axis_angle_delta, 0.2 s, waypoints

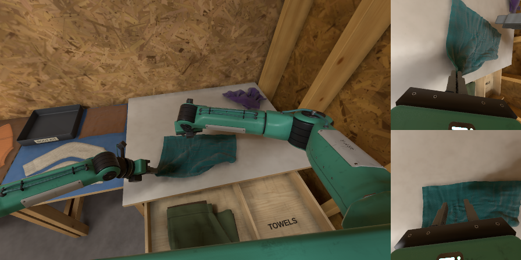R 654 -30 242, 38 -1 -92, 4 -100 3, 40. L 494 128 211, 27 -56 -78, -14 -83 54, 3. Base. Head -6 49. Camera 134 -7 867, 65 -7 -75, -10 -99 0

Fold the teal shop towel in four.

right position: 1.7 3.2 -0.6; rotation: 0.16 -0.58 -0.80 4.4
left position: 0.0 0.0 0.0; rotation: 0.49 0.61 0.62 0.1; gripper: 0.0
base: 0.0 0.0 0.0
